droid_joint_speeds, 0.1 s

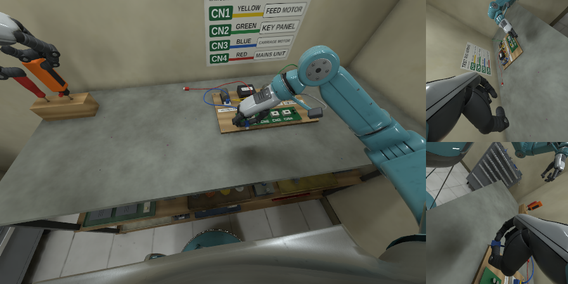R joints 57 46 -35 118 85 -82 -37, 469 -161 898, 18 2 -98, 3 100 3, 2, tips 16 34 106, 20 58 108, 7 45 63. L joints 91 64 -39 112 94 -88 -24, 502 288 1092, 34 16 -93, -43 90 0, 14, tips 17 -26 106, 18 -67 108, 6 -44 74. Torso joints 209. Base. Camera 181 -11 1250, 56 -8 -83, -15 -99 0

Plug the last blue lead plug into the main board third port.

[-0.55, 0.56, 0.47, 0.14, 0.11, 0.58, -0.85, 1.00, -0.001, -0.039, 0.019, -0.010, 0.040, 0.030, 0.000, -0.001, -0.010, 0.00, 0.00, 0.00, 0.00, 0.00, 0.00, 0.00, 0.85, 0.000, 0.000, 0.000, 0.000, 0.000, 0.000, 0.000, 0.000, 0.000, 0.000, 0.000, 0.000, 0.00]
